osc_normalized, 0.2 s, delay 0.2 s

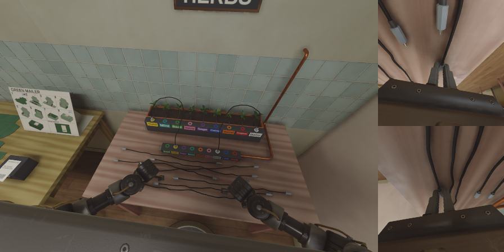R 340 -257 22, 11 -44 -89, 98 19 3, 11. L 342 305 22, 0 46 -89, -99 9 5, 11. Base. Camera 126 10 803, 62 8 -78, 12 -99 0

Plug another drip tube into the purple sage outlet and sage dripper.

[0.029, 0.032, 0.208, 0.185, -0.154, -0.118, 1.00, 0.017, -0.051, 0.177, -0.170, -0.199, 0.165, 0.99, 0.000, 0.000, 0.000]
